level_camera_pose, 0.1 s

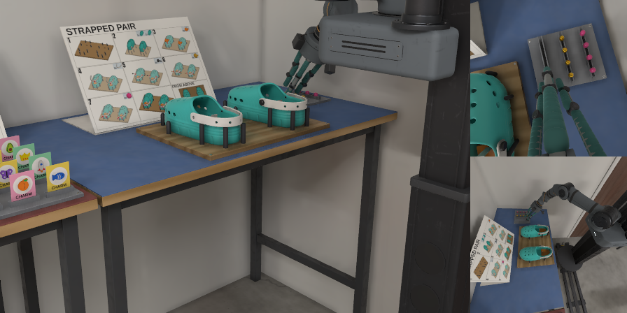R 172 386 1797, -38 82 43, 38 -28 88, 32. Base. Camera 449, 0 32 95, 100 0 0
R543596699462582543538472588032 B500500500

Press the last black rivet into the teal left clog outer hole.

R541599701462582543538471588032
